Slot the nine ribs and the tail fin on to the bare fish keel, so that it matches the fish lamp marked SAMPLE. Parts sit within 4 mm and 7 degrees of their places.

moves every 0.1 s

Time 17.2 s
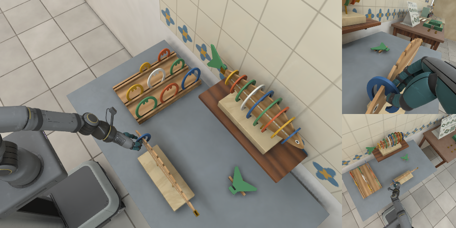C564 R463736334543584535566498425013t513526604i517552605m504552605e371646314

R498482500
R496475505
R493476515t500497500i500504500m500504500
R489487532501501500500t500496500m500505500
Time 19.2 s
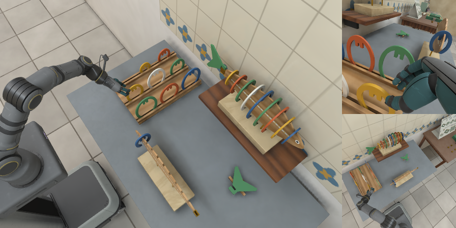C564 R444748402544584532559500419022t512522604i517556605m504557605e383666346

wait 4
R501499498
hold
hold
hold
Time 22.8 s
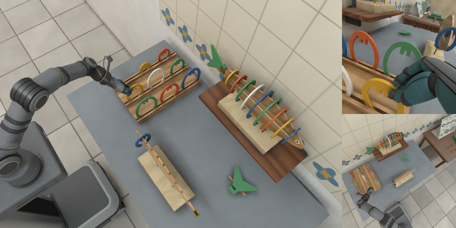C564 R447751404544584532559499420003t513533604i518548605m503548605e385670348

R500464499
R501455497
R502446493
R504440486
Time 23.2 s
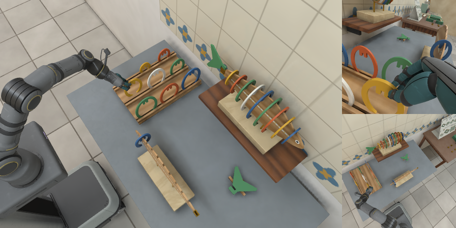C564 R447738403544584532559500420003t513533604i518548605m503548605e382664343

R506437479
R509439470
R511443462
R513450454
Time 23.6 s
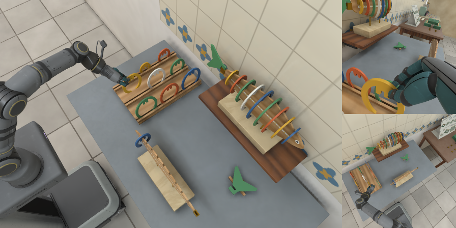C564 R450718395544584532560500420003t513533604i518548605m503548605e377655333

R515456448
R517464442
R518470439
R518476436
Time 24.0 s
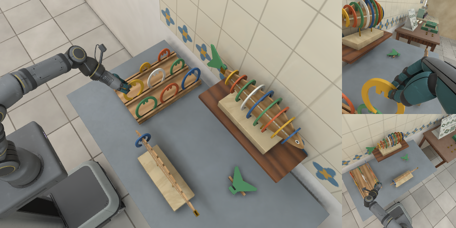C564 R455705377544584533560500420002t513533604i518548605m503548605e370647322

R518481435
R519485434
R519489433
R520493432
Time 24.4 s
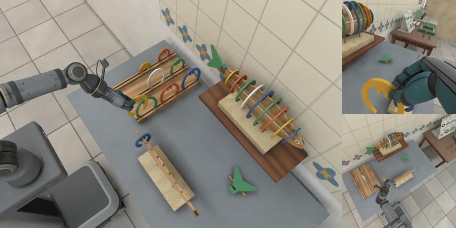C564 R461700356544584533560500420002t513533604i518548605m503548605e362644314

R519496433
R518499436
R516501442
R513502453
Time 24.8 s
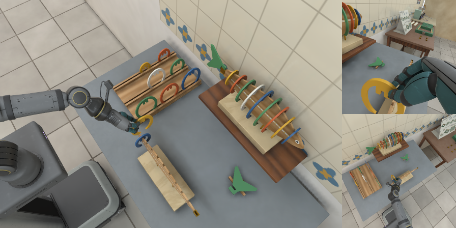C564 R466699334544584533560500420002t513533604i518548605m503548605e358643310

R510502466
R506501480
hold
hold
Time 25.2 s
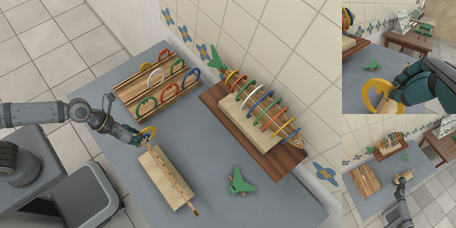C564 R469700326544584533560500420002t513533604i518548605m503548605e357643309

hold
R501500500
hold
hold
hold
R501500501
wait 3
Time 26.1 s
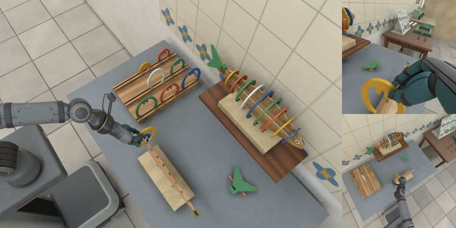C564 R469700326544584532559500420002t513533604i518548605m503548605e358643309

R500506500499500499500
R499513501499499497500
R499529501
R499544501
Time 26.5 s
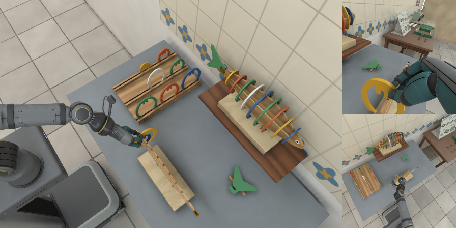C564 R469705326546583532560498420002t513533604i518548605m503548605e358643310

R500554501
R500556501
R500548501
R499538500
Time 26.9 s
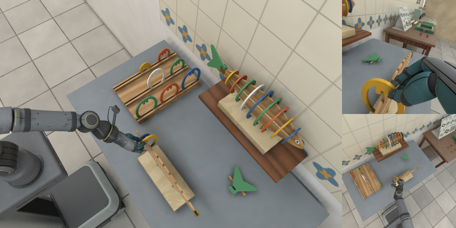C564 R469722326546583532560497420002t513533604i518548605m503548605e365644311

R500528500
R500521500
R500514500
hold
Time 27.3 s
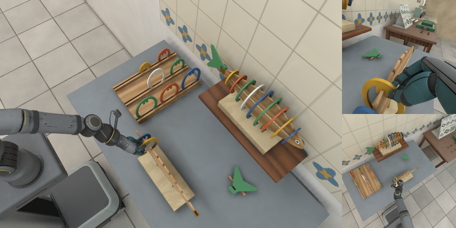C564 R468729326546583532560497420002t513533604i518548605m503548605e369646312

hold
hold
hold
R501504500
R501507500500499501500
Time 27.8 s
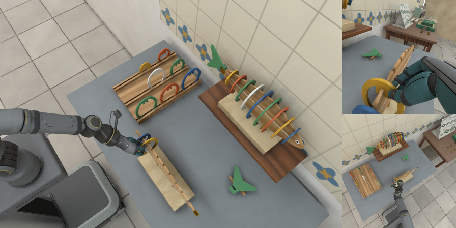C564 R468730326546583532560497420002t513533604i518548605m503548605e370646312

R501507500
Rt501504499
Rt500501500i500499500m500499500
Rt500499500i500501500m500501500
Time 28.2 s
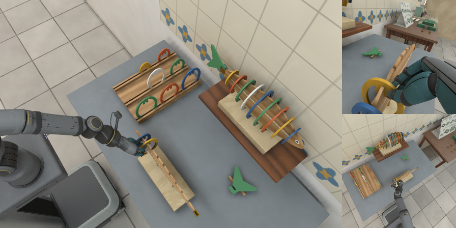C564 R468731326545583532561498421004t513532605i518548605m503548605e371646312

Rt500499500i500502500m500502500
Rt500498500i500502500m500503500
Rt500498500i500503500m500503500
Rt500496500
hold
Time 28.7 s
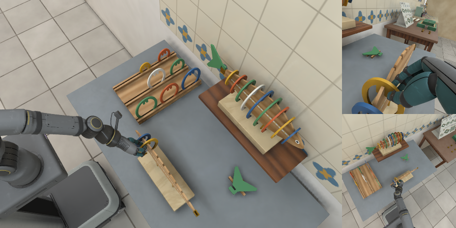C564 R468731326545583532561498421009t513529605i518551605m503551605e371646312

hold
hold
Rt500499500
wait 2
R499490499
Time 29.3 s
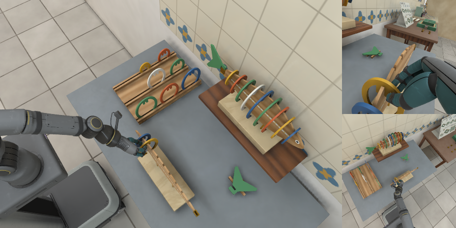C564 R468731326545583532561498421013t513527605i518552605m503552605e371646312

R499481500
R500475507
R503477518t500497500i500503500m500503500
R508488536501500500500t500495500i500505500m500505500
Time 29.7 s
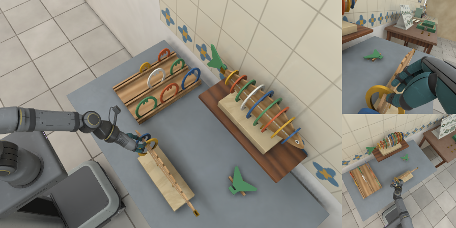C564 R469724329545583532561498421015t513525605i518553605m503553605e367645312

R512500552t500496500
R515510563501501499500
R517515567501501499500
R517518568502500499500
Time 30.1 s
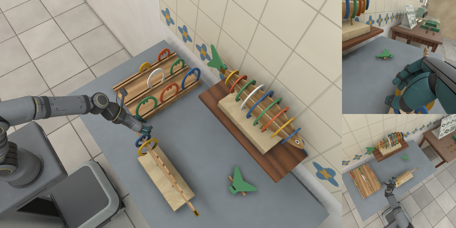C564 R474727349546583533560498420022t513522604i518557605m503557605e376649317

R517519568502500499500
R517520568502500498500
R517521568
R517522567502500498500
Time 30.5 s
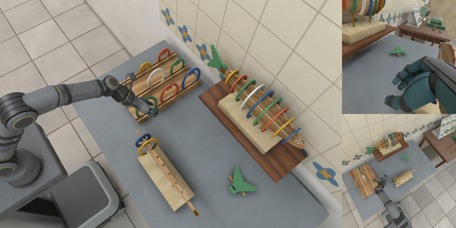C564 R479733371547582534560499420022t513522604i518557605m503557605e387658327

R516522566502500499500
R515521562502500499500
R514519557
R511516545501500499500
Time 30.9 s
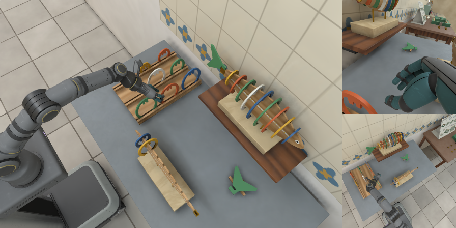C564 R484740392547581535560500420022t513522604i518557605m503557605e395673339

R509512533501500499500
R505507519
R503503509
hold
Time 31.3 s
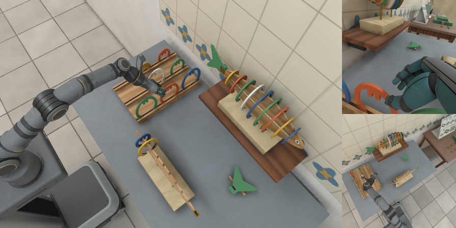C564 R486743398548580535560500420022t513522604i518557605m503557605e397682345

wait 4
R500499499
R500498499
hold
hold
